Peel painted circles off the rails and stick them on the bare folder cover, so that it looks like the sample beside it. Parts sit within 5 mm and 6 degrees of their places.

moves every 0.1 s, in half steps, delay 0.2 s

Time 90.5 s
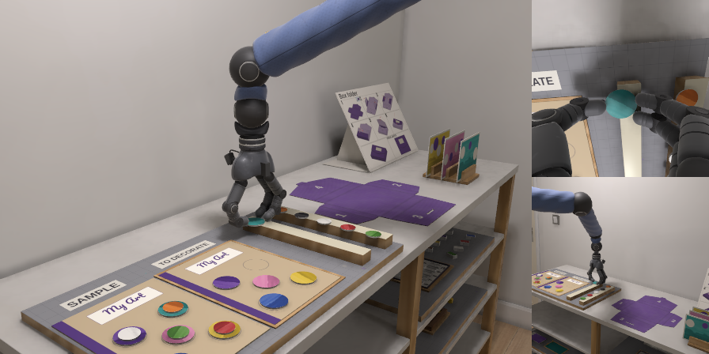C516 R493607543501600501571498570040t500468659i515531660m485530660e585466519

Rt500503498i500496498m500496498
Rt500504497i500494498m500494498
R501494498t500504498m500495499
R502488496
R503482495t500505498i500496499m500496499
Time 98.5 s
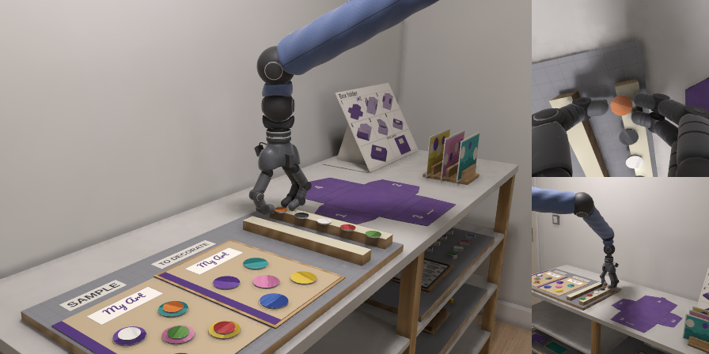C516 R509608564501600501580498560034t500471659i515528660m485528660e593466521

R504496497
R504494497
R504494497m500501500
hold
hold
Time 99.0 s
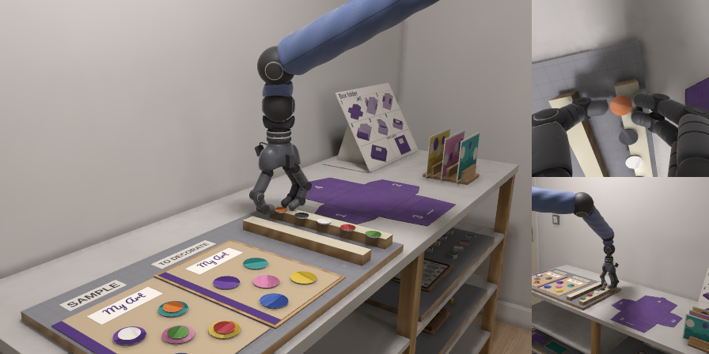C516 R509608564501600501580498560035t500471659i515528660m485528660e594466521

R502494496
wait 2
Rt500505500i500495500m500495500
hold
Ri500495500m500495500
Rt500503500i500495500m500495500
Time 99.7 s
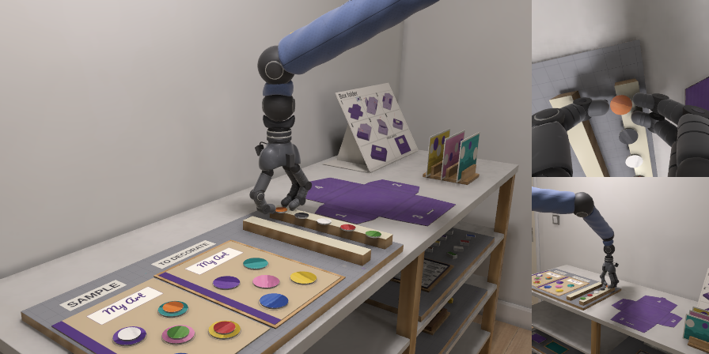C516 R509607564501600501580498560031t500473659i515526660m485527660e594466522

Rt500497500i500495500m500495500
Ri500499500m500498500
Rt500500499i500498499m500499499
Rt500504498i500497498m500498498
Rm500497498
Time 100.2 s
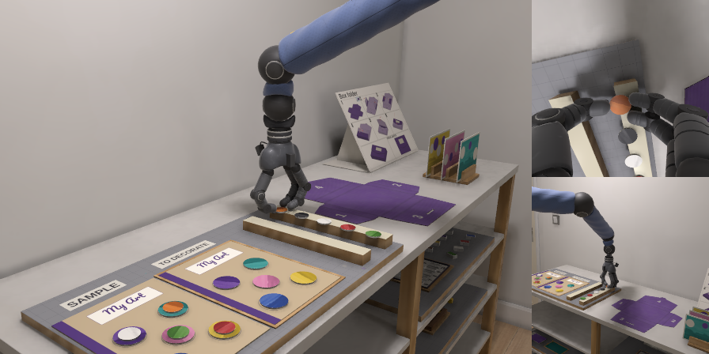C516 R509607564501600501580498560026t500474658i515522661m485522660e594466522

Rt500505499i500495498m500496499
Rm500496498
hold
R502492496t500504498m500495498
R503486499
R501478489i500496498
R496474473t500503498i500497499m500497499
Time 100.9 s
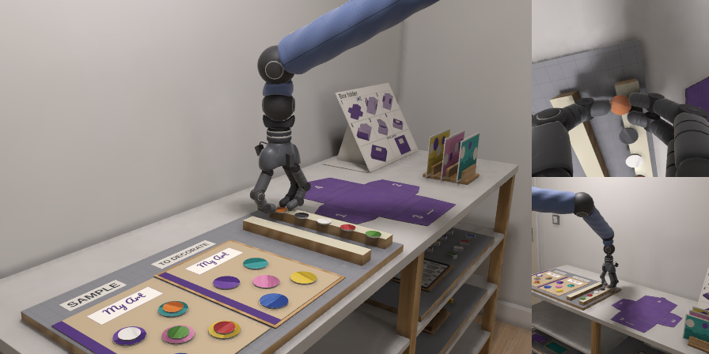C516 R509607564501600501580498560024t500475659i515521661m485522660e594466522

R492474451
R489480431
R485486413
R482492402
R482494397
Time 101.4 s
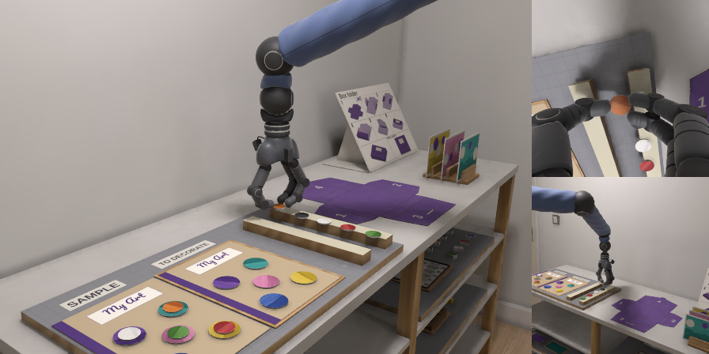C516 R507602555501600501580498560024t500474659i515521661m485522660e598464522

R481496397t500504498
R481500397e473496495
R482504397
R481504397
R482506397
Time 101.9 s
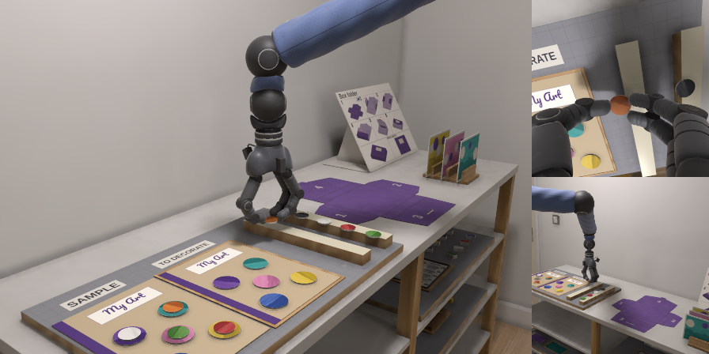C516 R502602528501600501580498560024t500474659i515521661m485522660e596464522

R483508405
R487510418
R489510435
R493508453
R497508471
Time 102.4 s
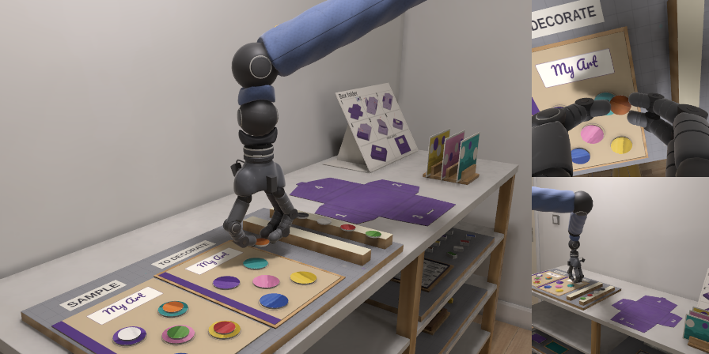C516 R497605504502600501580498560024t500474659i515521661m485522660e588465520

R500504484
R501502494
hold
hold
hold
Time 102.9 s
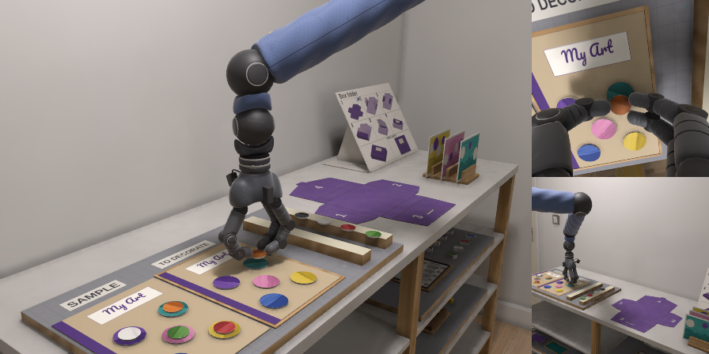C516 R495607497502600501580498560024t500474659i515521661m485522660e585466519

R499506502
R497518505502500501500
R498520504
R499516502e488502496
R502508501
R501504498
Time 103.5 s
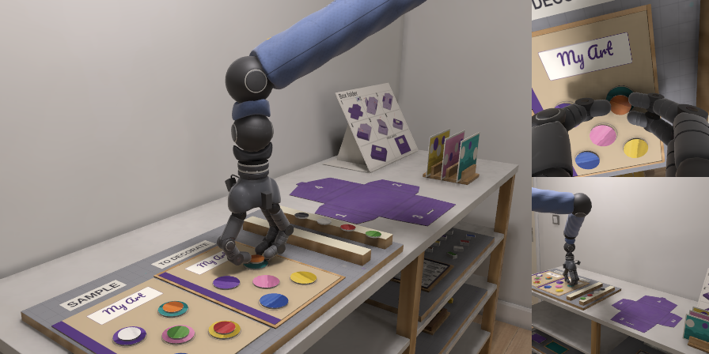C516 R495611498501600501580498560024t500474659i515521661m485522660e583468519

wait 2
Rt500503499i500498499m500498500
Rt500501500i500499500m500499500
Rt500499500i500501500m500501500
Rt500497500i500502500m500502500
Ri500503500m500503500
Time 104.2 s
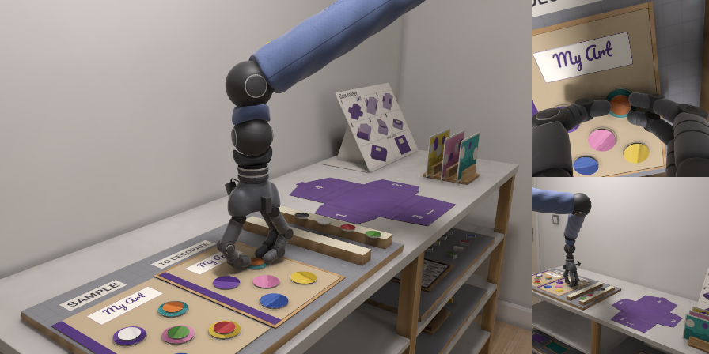C516 R495612498501600501580498560025t500475658i515522661m485522661e582467518

Rt500497500m500503500
Ri500503500
Rm500502500
R503496499t500499500i500502501
R506486501501500498500i500502501
R509476505505500496500
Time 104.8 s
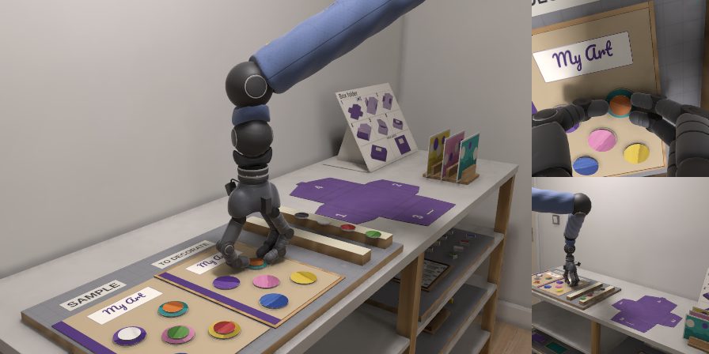C516 R495612498501600501580498560031t500471658i515525660m485525660e582467518

R518478512507500490500t500501501
R527490517510500485500i500500499
R523504512508500489500t500502500
R510512503
R504512500t500501500
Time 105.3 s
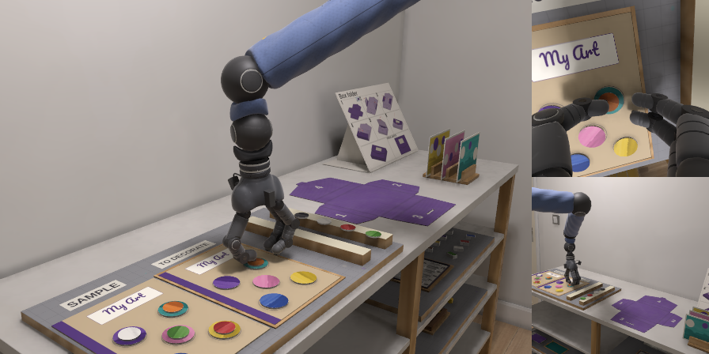C516 R499610501509599507580489560031t500472659i515526661m485526660e581467518

R503506499
hold
Rt500499502
Rt500498503
hold
R504502500t500495503i500502500m500502500
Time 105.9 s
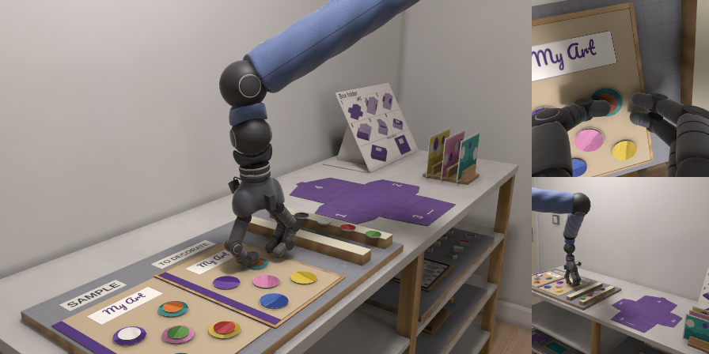C516 R499611501509599507579489560029t500474657i515526660m485526660e579467517

R505490503t500494504
R511476508500498500500t500494504i500502500m500502500
R520462522499496502500t500495503
R535454537499494502500t500500499
R550456554498494504500t500502498
R558464565496494503500
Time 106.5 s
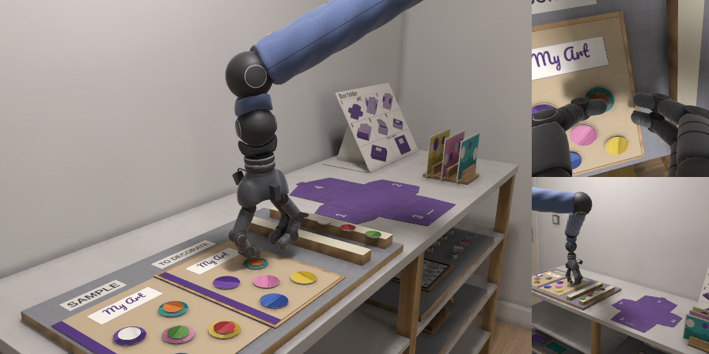C516 R503605507508599507578489562037t500468661i515528660m485528660e588465520

R561474572496494503500
R561482573496494503500
R563488572496494503500
R563492572498494504500
R565496573498494504500
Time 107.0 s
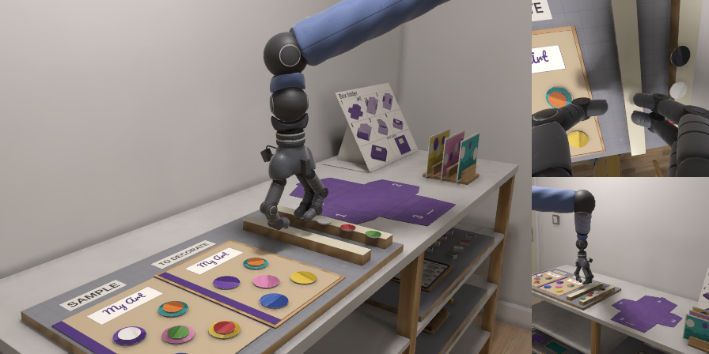C516 R517599523505600504575494566035t500470659i515528660m485528660e606463524

R561498572498494504500
R552502560498496504500
R542506545498496504500
R526508528
R513506514
